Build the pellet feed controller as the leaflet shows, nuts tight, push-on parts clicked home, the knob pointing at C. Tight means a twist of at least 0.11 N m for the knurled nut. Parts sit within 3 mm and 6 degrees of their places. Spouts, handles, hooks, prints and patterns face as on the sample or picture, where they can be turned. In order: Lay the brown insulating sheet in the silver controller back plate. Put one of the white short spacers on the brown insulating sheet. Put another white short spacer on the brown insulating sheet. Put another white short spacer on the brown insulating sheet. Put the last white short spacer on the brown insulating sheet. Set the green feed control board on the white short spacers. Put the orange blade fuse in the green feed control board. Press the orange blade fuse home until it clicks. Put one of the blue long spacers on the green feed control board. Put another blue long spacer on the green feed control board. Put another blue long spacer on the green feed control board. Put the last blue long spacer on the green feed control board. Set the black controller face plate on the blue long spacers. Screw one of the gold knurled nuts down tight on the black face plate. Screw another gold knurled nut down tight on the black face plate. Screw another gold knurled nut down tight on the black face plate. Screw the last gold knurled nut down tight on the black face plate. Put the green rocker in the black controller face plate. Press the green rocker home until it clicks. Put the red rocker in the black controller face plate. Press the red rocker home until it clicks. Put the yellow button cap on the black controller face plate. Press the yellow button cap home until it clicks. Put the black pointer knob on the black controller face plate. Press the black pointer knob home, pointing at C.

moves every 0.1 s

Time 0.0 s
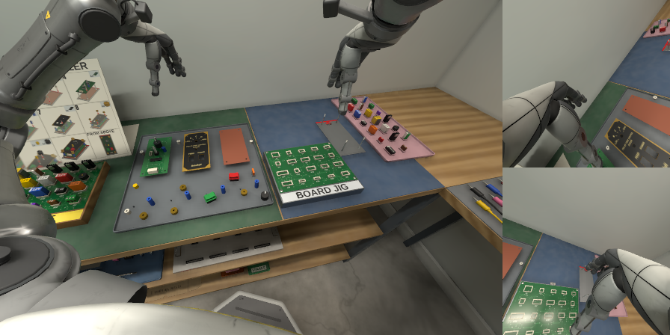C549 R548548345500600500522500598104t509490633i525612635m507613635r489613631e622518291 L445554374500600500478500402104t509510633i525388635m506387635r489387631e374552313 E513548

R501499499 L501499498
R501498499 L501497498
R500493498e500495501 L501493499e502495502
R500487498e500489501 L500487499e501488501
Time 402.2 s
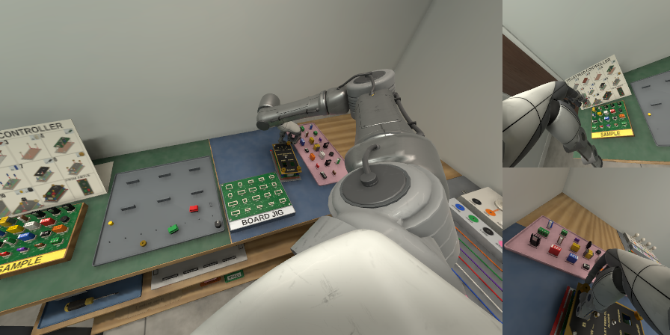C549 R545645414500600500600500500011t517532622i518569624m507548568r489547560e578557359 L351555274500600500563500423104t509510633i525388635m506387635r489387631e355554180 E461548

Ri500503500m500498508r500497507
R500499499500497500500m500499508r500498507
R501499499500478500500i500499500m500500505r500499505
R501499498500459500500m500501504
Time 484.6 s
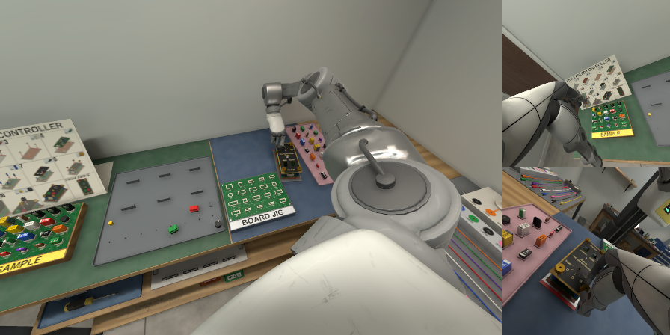C549 R532645413501600500509500400004t517535622i518565624m507547571r489544563e550559366 L351555274500600500563500423104t509510633i525388635m506387635r489387631e355553180 E461548

R502499500501554501500t501511496m500500497r500501498
R502500499500555501500t501511497i502489495m500501498
R502499499500556501500t500510497m500501498r500502499e546488491
R502499499501556501500t500510497m500501499
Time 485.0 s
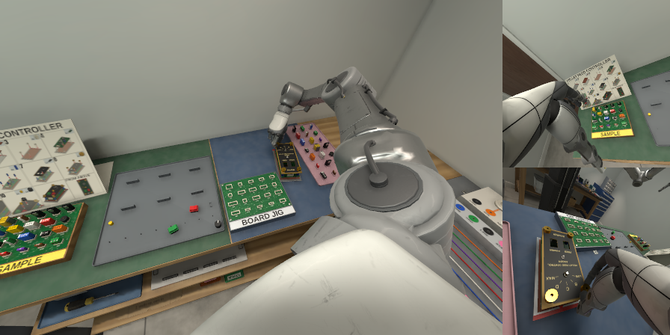C549 R532645413501600499434500425005t517536622i518565624m507548568r489546561e565558363 L351555274500600500563500423104t509510633i525388635m506387635r489387631e355553180 E461548

R502499499501556501500t500510496
R502499499501556501500t500510496
R502499499501556501500t500510496
R502499498501556501500t500510497
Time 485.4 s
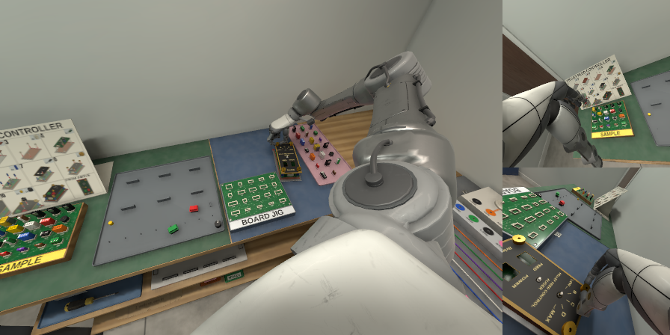C549 R532645413501600499400501498005t517536622i518565624m507548568r489547560e587547355 L351555274500600500563500423104t509510633i525388635m506387635r489387631e355553180 E461548

R502499498501556501500t500510497
R502499498501556501500t500510497
R502499498501555501500t500510497
R501499498501555500500t500510497e502486497
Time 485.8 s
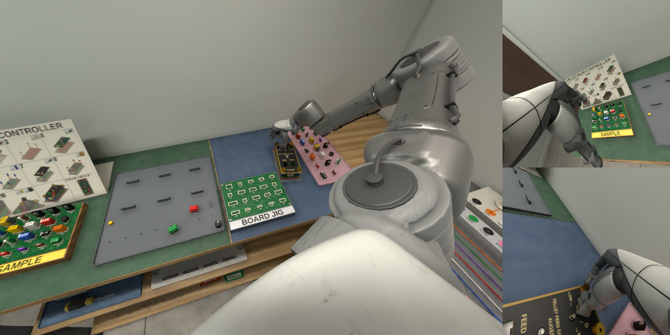C549 R532645413499600499430500572005t517535622i519565623m507548568r489547560e597539349 L351555274500600500563500423104t509510633i525388635m506387635r489387631e355553180 E461548

R500499498501556500500t500510497e494491503
R501499497501556499500t500511496
R501499497501555499500t500511496
R501499497500555498500t500511496e471507519
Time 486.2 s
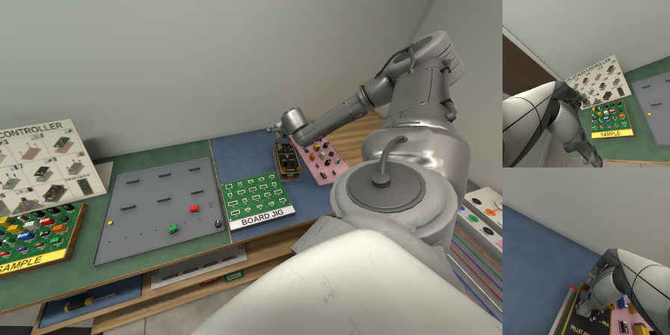C549 R532645413498600500505501600005t517535622i519565624m507548568r489547560e593537351 L351555274500600500563500423104t509510633i525388635m506387635r489387631e355553180 E461548

R500499497500556498500t500511497
R500499497500556498500t500511497e458511523
R500499498500555498500t500511497
R500499498500555498500t500511496
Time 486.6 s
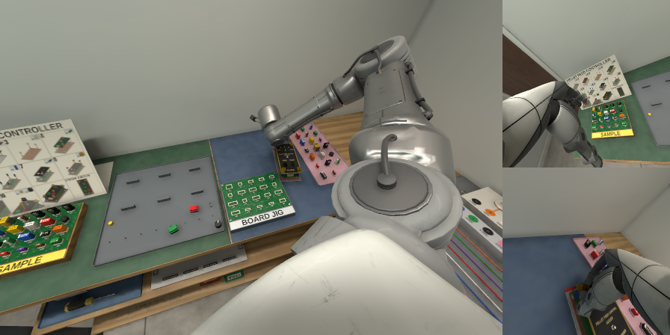C549 R532645413498600500577501564005t517535622i519564623m507548568r489547560e579541359 L351556274500600500563500423104t509510633i525388635m506387635r489387631e355553180 E461548

R501499498500555498500t500511496e458512516
R500499498499543498500t500511496
R500499498499522499500t500511496
Rt500512496
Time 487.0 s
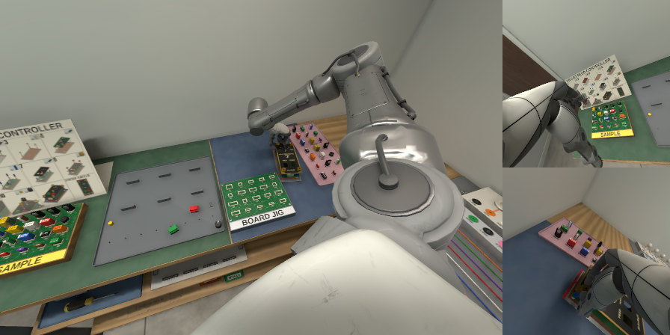C549 R533645412499600500598501519005t517535622i519564623m507548568r489547560e567545363 L351556274500600500563500423104t509510633i525388635m506387635r489387631e355553180 E461548

Rt500511497
Rt500511497
Rt500506499i501495498
Rt500500499i500499500
Rt500499500i500501500
hold
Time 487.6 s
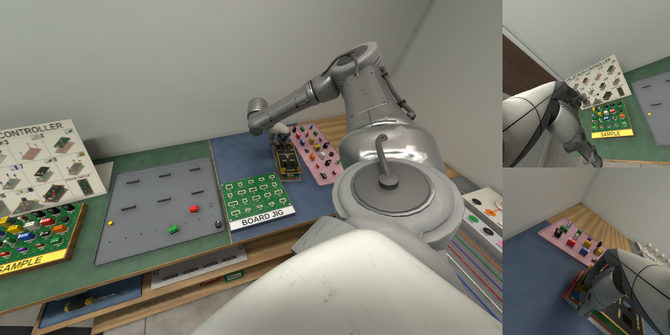C549 R532645412500600500598500520007t517533622i518566624m507548568r489547560e567545363 L351556274500600500563500423104t509510633i525388635m506387635r489387631e355553180 E461548

Rt500499500i500501500
hold
Rt499495500i499505500m500500501
Ri499507500m500499506r500498505
Rm500498508r500499506
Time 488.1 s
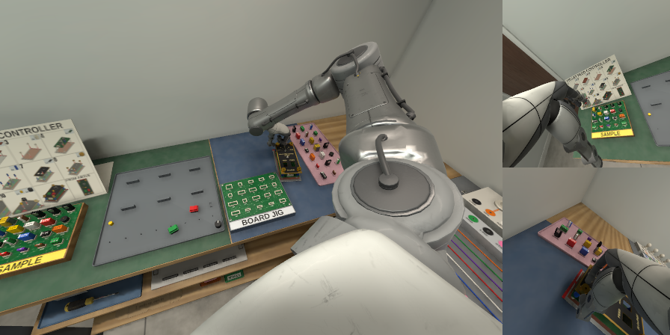C549 R532645412500600500598500520014t516529622i518571624m507548571r489545563e567545364 L351556274500600500563500423104t509510633i525388635m506387635r489387631e355553180 E461548

Rt500499500i500502500m500498508r500499506
R501499499500488500500t500501500m500500506r500499506
R501499500500466500500m500501504
R501499499500451500500m500501503r500499504e530489489
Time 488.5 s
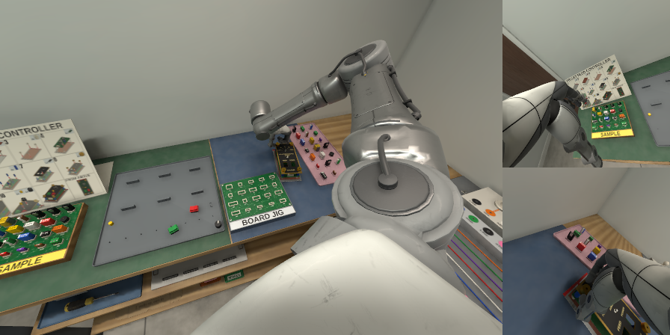C549 R533645413500600500587500550014t516529622i518572624m507547579r489544570e571544362 L351556274500600500563500423104t509510633i525388635m506387635r489387631e355553180 E461548

R502499498501445500500
R501499498501444501500
R501499498500444501500e537490481
R501499499500445501500
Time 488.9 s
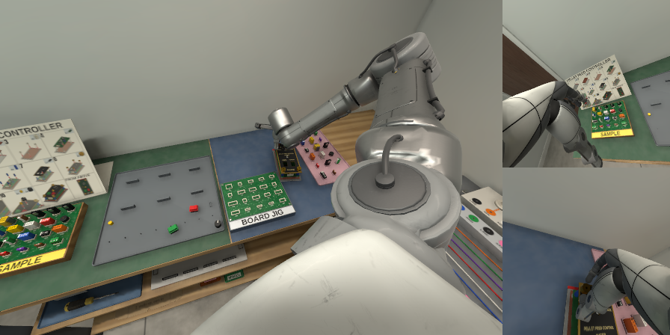C549 R532645413501600500522500597014t516529622i518572624m507547580r489544571e586539355 L351555274500600500563500423104t509510633i525388635m506387635r489387631e355553180 E461548

R501499499500444501500
R502499499500444501500
R501498500500444502500
R502499500500445502500
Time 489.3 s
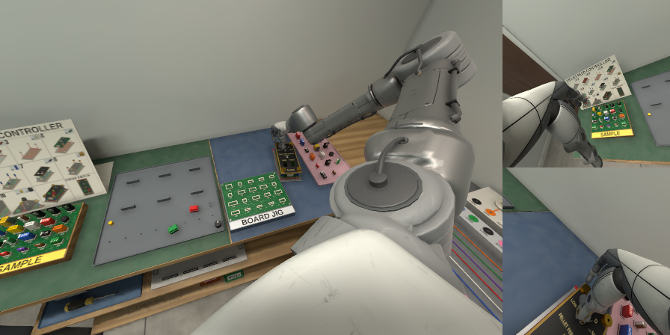C549 R532645413501600500444500583014t516529622i518572624m507547580r489544571e596537349 L351555274500600500563500423104t509510633i525388635m506387635r489387631e355553180 E461548

R502499499499445501500
R502499499499444501500e493518507
R500498500499444501500
R502500499499445500500
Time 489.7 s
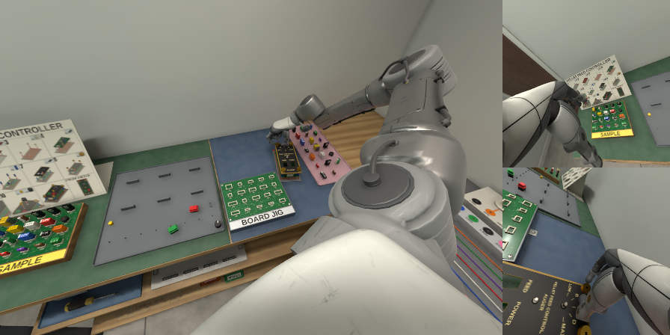C549 R532645413501600500401501515014t516529622i518572624m507547580r489544571e594543351 L350555274500600500563500423104t509510633i525388635m506387635r489387631e354553180 E461548

R500499500500445501500
R500498499499445500500
R499498499499445499500
R499498499499444499500
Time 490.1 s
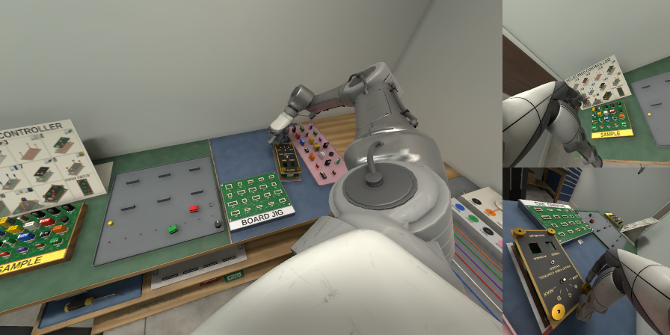C549 R532646413500600501421500438014t516529622i518572624m507547580r489544571e578554359 L351555274500600500563500423104t509510633i525388635m506387635r489387631e355553180 E461548

R499498499499445499500
R498498498500445499500
R498498497500444499500e445511510
R498497497500444499500
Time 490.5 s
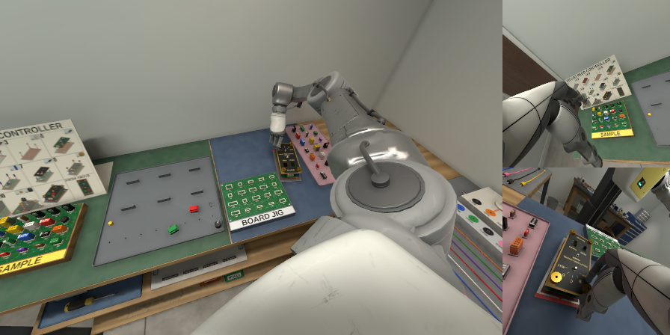C549 R532646413499600501492500400014t516529622i518572624m507547580r489544571e557562365 L351556274500600500563500423104t509510633i525388635m506387635r489387631e355553180 E461548

R498496497500445498500
R500497497500457498500
R501498498499478499500
hold
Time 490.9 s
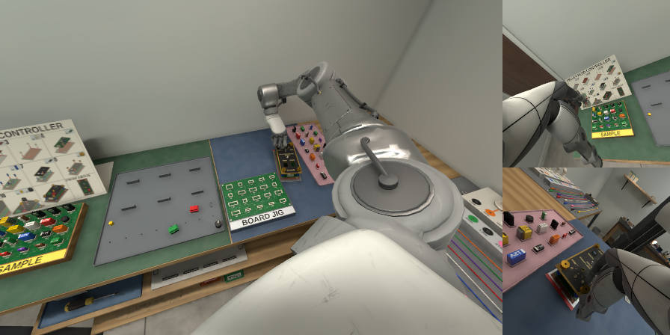C549 R532645413500600500541500409014t516529622i518572624m507547580r489544571e549556367 L351556274500600500563500423104t509510633i525388635m506387635r489387631e355553180 E461548

hold
hold
R499498498t500504500i500496500
R499498498t501505500i500495500
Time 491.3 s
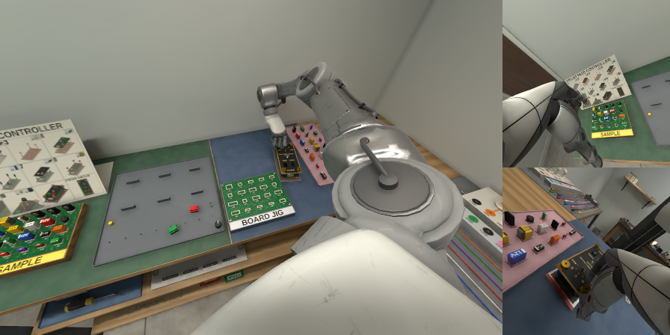C549 R532645412500600500540500409012t516531622i518571624m507547580r489544571e548557366 L351556274500600500563500423104t509510633i525388635m506387635r489387631e355553180 E461548

Rt501505500i501495500
Rt501505500i501495500
Rt500501500i501495500
R501499498501504500500i500495500
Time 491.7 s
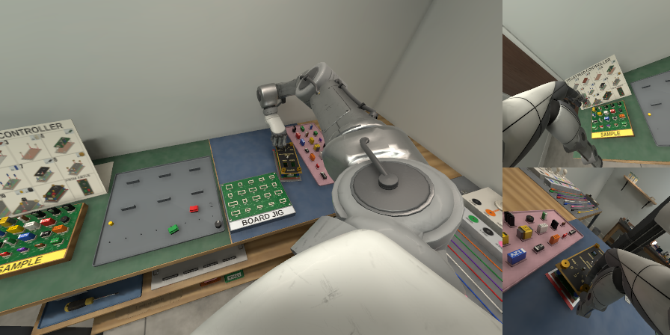C549 R532645412500600500540500408006t517534623i519566624m507547580r489544571e548557366 L351556274500600500563500423104t509510633i525388635m506387635r489387631e355553180 E461548

R500499499501523500500t500505498i500496498r500500499
R500499500500543500500t501509497i501493496m500500497r500500497
R501500500500553500500t501513496i502490494
R502499500500555500500t501511497m500500496r500500497e531504495
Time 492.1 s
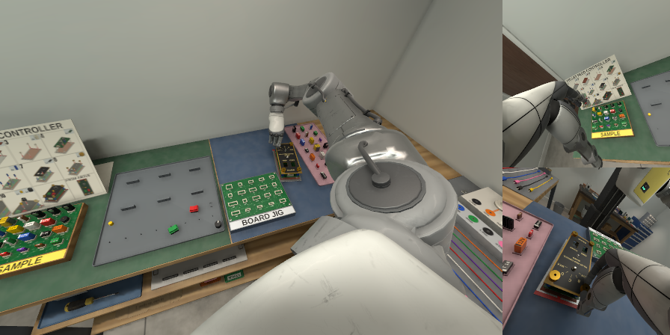C549 R532646413501600500478500402004t517536622i519566623m507547577r489544569e554562365 L351556274500600500563500423104t509510633i525388635m506387635r489387631e355553180 E461548

R502499499500555501500t501511497m500500497r500500497
R502499498501555501500t501510497i502489495m500500497r500500497
R502498498501555501500t501510497m500500497r500500497
R502498498501556501500t501510497m500500497r500500497
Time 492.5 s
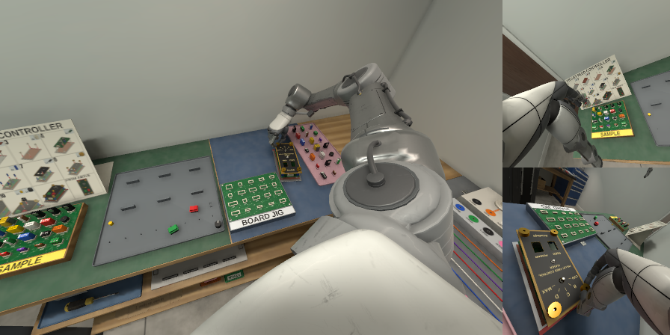C549 R532645413502600499414501449004t517536622i519566623m507547573r489544565e574555361 L351555274500600500563500423104t509510633i525388635m506387635r489387631e355553180 E461548

R501499498501556501500t500510497m500500497r500501497
R501498498501556502500t500510497m500500497r500501497
R501498498501555501500t500510497m500500497
R501499497501555501500t500510497m500500497r500501498
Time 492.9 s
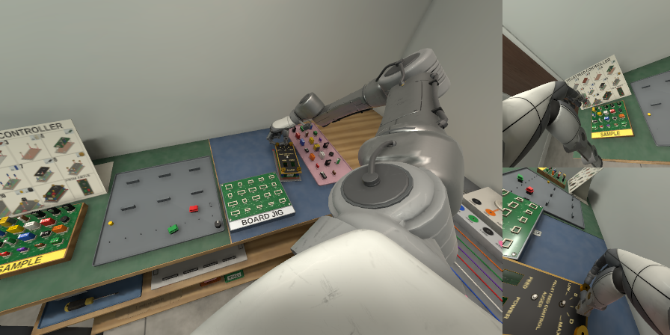C549 R532645413501600498404501529004t517536622i519566623m507547570r489545562e592545352 L351555274500600500563500423104t509510633i525388635m506387635r489387631e354553180 E461548

R501499497502555501500t500510497m500501498
R500498497502555500500t500510497m500501498r499501499
R499498498501555500500t500510497e492481503
R499498498501555500500t500510497r500501499
